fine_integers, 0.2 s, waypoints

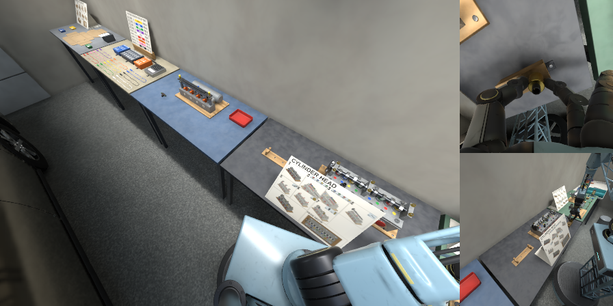R 262 -488 68, 0 0 -100, -78 -63 0, 28, tips 0 -27 176, 30 121 160, 0 24 179, -30 121 160. Base. Camera 8 228 937, 54 20 -82, 35 -94 0
26178,-48811,6779,28341,-13477,-23,2794,0,-2681,17632,3034,12091,16038,0,2443,17895,-3034,12088,16041,0,0,0

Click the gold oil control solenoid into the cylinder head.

26173,-48806,6774,28340,-13478,-24,1294,0,-2181,17432,3034,12391,15738,0,1443,17495,-3034,12388,15741,-8,-15,0
